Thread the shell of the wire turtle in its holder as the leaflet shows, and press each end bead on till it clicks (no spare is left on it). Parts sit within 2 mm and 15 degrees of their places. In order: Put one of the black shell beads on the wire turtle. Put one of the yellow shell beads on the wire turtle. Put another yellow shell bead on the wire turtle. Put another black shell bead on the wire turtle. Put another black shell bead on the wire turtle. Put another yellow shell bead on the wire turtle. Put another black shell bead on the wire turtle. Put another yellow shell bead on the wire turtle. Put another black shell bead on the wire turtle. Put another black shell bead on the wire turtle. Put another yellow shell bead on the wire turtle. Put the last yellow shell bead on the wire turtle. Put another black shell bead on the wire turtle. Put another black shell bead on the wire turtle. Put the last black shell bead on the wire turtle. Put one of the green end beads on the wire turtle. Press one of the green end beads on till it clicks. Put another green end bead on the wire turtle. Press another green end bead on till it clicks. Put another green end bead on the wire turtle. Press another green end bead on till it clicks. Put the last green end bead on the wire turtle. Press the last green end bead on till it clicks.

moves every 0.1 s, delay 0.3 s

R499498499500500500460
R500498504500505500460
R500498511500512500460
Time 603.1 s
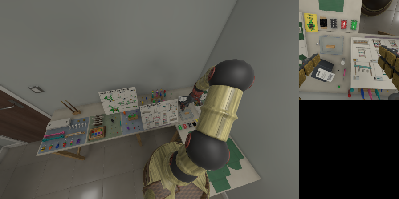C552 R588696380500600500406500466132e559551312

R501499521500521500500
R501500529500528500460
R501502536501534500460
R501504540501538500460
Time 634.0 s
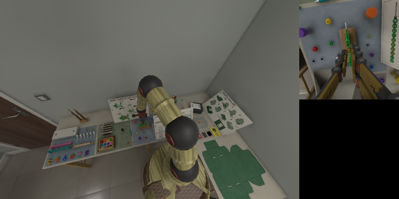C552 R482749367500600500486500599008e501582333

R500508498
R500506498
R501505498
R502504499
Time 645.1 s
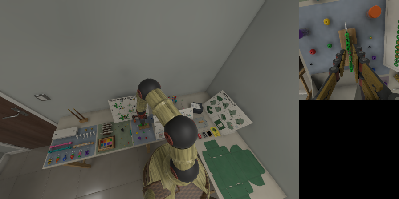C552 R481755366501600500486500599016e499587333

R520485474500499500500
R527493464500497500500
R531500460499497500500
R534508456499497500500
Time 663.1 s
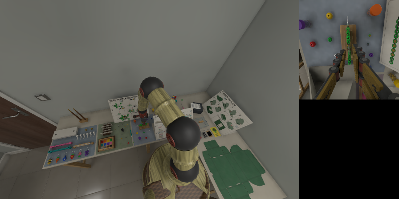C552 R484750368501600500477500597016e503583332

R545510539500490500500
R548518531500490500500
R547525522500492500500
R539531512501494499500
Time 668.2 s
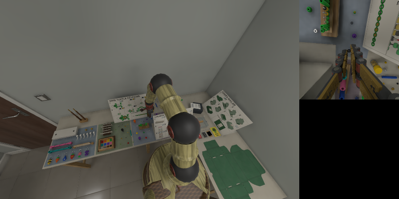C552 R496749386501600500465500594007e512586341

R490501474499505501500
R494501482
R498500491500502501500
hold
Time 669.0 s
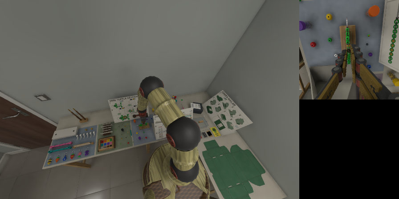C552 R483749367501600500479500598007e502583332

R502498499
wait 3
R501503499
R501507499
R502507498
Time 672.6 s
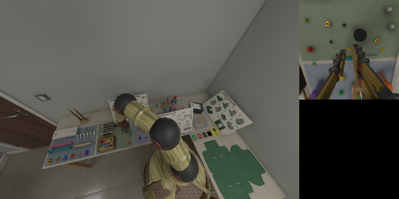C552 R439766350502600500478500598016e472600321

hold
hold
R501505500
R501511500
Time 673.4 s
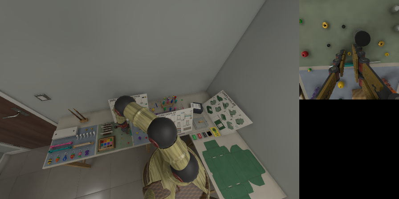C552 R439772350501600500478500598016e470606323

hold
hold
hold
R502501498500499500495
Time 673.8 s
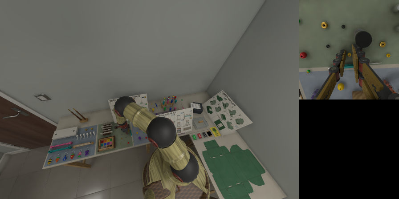C552 R438773350501600500478500598016e469608323

hold
hold
R502500498499500500497
hold
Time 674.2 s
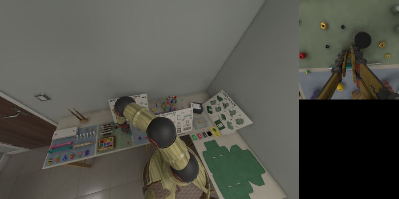C552 R438774350500600500478500598008e469608323

R502500499
hold
hold
R503489499
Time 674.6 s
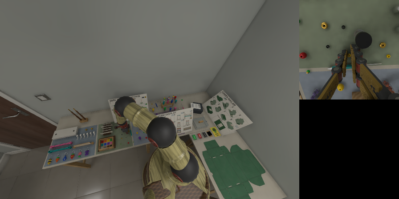C552 R438774350500600500478500597008e469608323

R504477500
R508462504
R516456505500501500500
R528455510
R539460514500501499500
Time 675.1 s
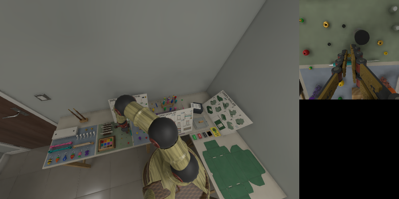C552 R440768350500600500478500597008e471604322

R549470519500501499500
R553480521500502499500
R553490520
R549495519
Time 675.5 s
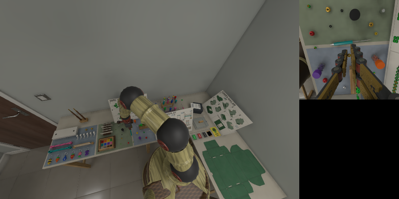C552 R451752355500600500479500598008e481589322

R544499516500501499500
R538500514
R530501509500501499500
R520500506
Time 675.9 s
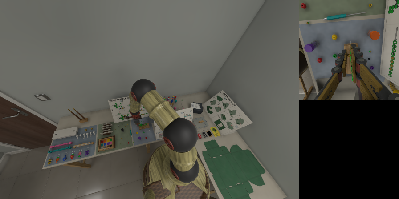C552 R470748363500600500481500598008e493583327

R510500503
R504499501
hold
hold
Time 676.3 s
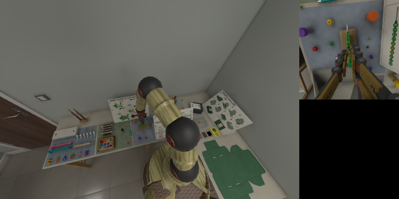C552 R480749367500600500482500598008e500583331

R501503500
R501507500
R502508498
R502505498
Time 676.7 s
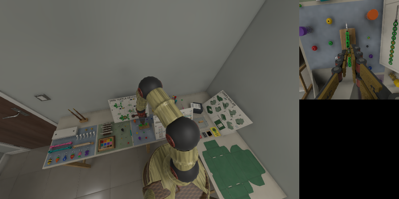C552 R481749367501600500482500598008e501583331

R501504498
R501504498
R501503498
hold
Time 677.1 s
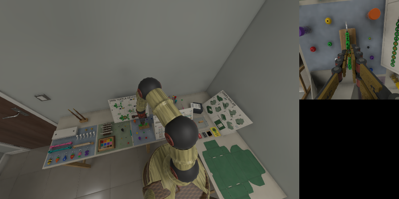C552 R481752367501600500482500598008e500585333

hold
hold
R502498500500500500508
hold
hold
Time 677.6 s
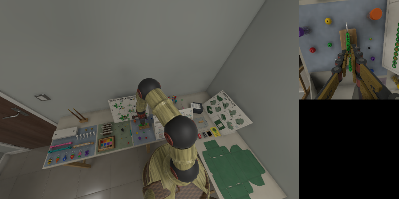C552 R481754366501600500482500598008e499587333

R501499499
hold
hold
R501494499
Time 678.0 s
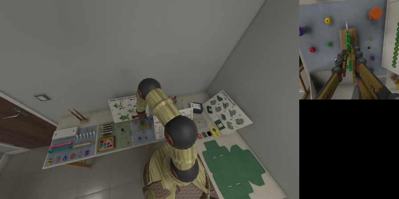C552 R481754367501600500482500598009e499587333

R501486499
R494481495
R483482487
R471488478
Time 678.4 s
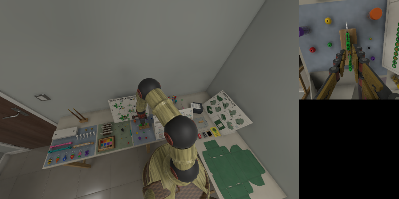C552 R481753366501600500482500598016e499586333

R463492474500499500500
R458497471
R455502468499498501500
R454508467
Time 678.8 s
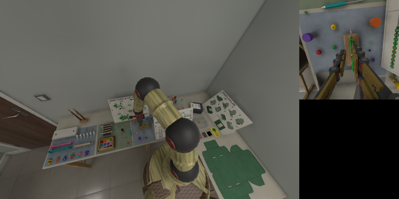C552 R474747362501600500482500598016e496581327

R454514467
R457520469500499501500
R464526473
R473530479
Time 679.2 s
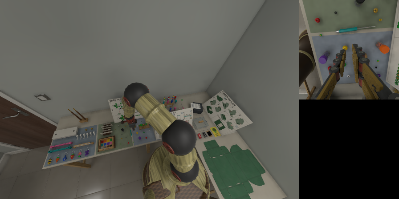C552 R457748350501600500479500598016e485583320

R482533486
R491529492
R497522497
R500512499500499501500
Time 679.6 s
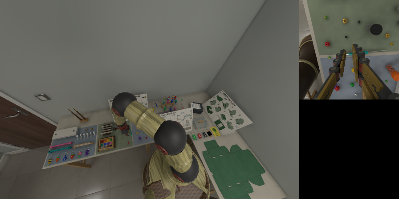C552 R441759339502600500478500598016e473592315

hold
R501499500500500501500
hold
hold
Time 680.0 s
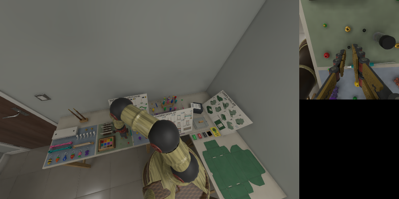C552 R439769337501600500478501598016e468601315

R501506499
R501512499
R502513499
R501507500
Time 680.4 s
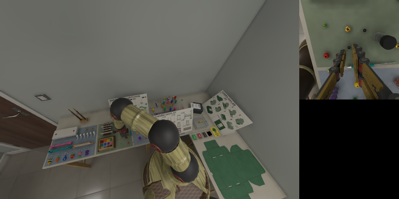C552 R438769337501600500478500598016e468601316

hold
R502501499
hold
R502501499500500500492
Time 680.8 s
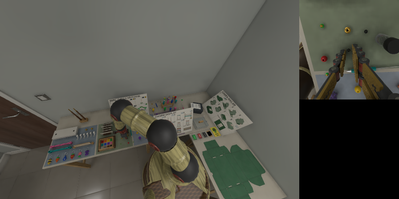C552 R439773337501600500478501598016e467605316

hold
hold
hold
R502501498500500500493
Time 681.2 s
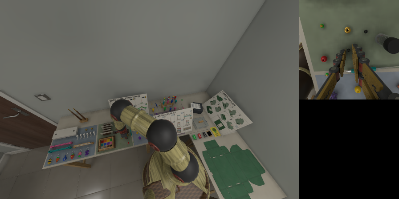C552 R438773338500600500478500598016e467605317

hold
hold
hold
hold
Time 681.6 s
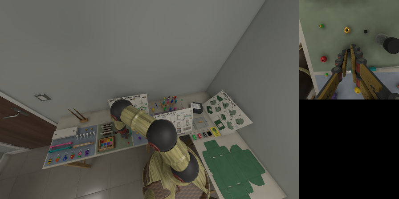C552 R438774337500600500478500598008e467605316

hold
R503487499
R505474501
R510458507500500500500
R519451511
R532452521
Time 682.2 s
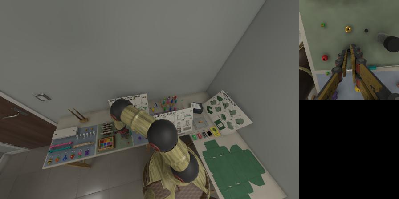C552 R439771337500600500478500598007e467604316

R544459529
R554472535
R556482537
R556492535
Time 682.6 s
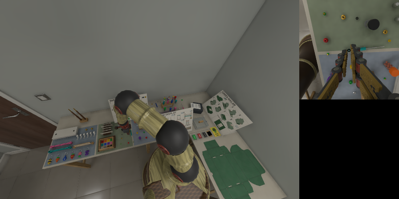C552 R448753344500600500478500598007e477589317

R551496533
R546500528
R539502524
R530503517
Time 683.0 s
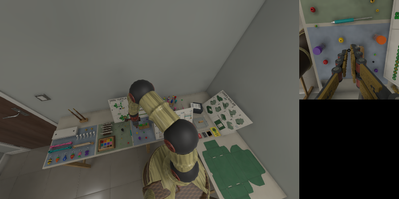C552 R469747358500600499478500598007e491581324

R520502512
R510500506
R504499502
hold
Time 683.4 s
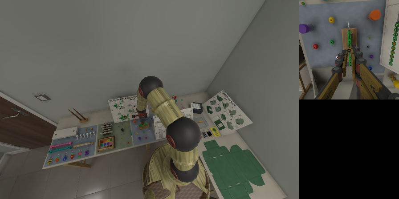C552 R482749366500600499478501598007e501582331

hold
R502503499
R502507499
R502508499
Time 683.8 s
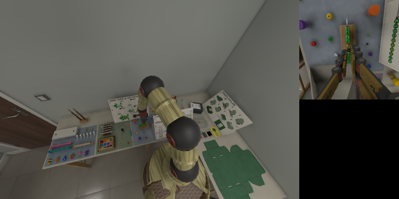C552 R484749368501600500478500598007e502583332

R501505499
R501504498
R501505498
hold
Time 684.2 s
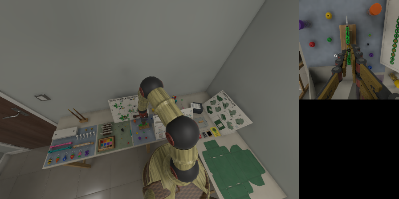C552 R484752367501600500478501598007e502585333

hold
hold
hold
R502499499500500500508
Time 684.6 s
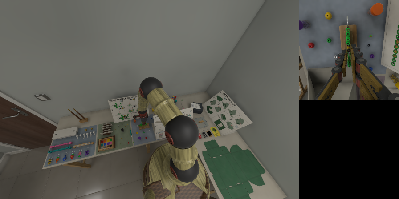C552 R484753367501600500478500598007e501586334

hold
hold
hold
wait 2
R501497499
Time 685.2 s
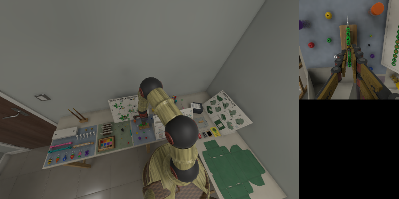C552 R484754367501600500478500598013e501586334

R501490499
R498483499500499500500
R486482494500492500500
R472487488500483500500
R461494483500477500500
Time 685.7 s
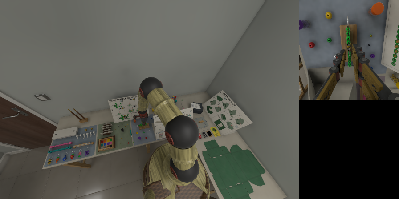C552 R484753367501600500478501598016e502585334

R454498481500473500500
R449502479499470501500
R446503477499468501500
R445505476499467501500
